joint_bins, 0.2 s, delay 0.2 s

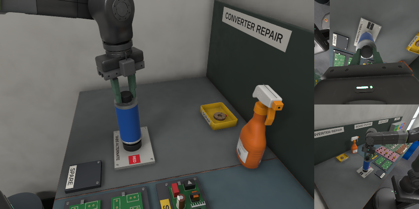R joints 5 23 81 0 76 98, 517 -106 1135, 0 0 -100, 97 -22 0, 34. Torso joints 498. Base. Camera 212 -501 1434, 61 56 -56, 66 -75 -4

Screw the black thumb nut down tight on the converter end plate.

128 128 128 128 128 181 1 128 128 128 128
